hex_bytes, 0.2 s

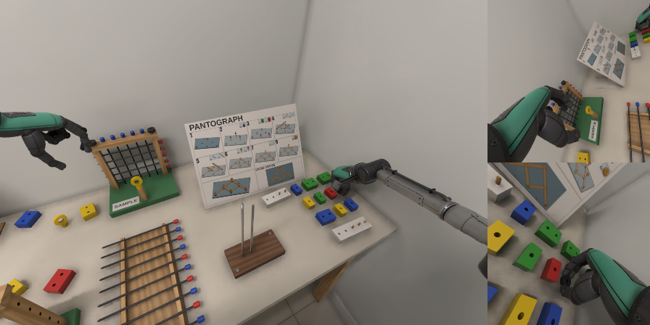R 365 577 530, 24 97 5, -28 2 96, 18, tips 15 30 124, 24 61 125, 7 63 125, -10 41 65, -21 39 59. L -399 294 377, 6 99 14, -43 15 -89, 46, tips 15 -16 125, 24 -77 125, 6 -78 126, -10 -40 66, -22 -40 59. Base. Head 0 35. Camera 1355, 0 64 77, 100 0 0

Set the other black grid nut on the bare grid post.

7FE8017F4800800800F908007D58097FE80980380180D8098008007F38078007E2800800800800800800855800800800800800800800800800800800800800800800800800800800800
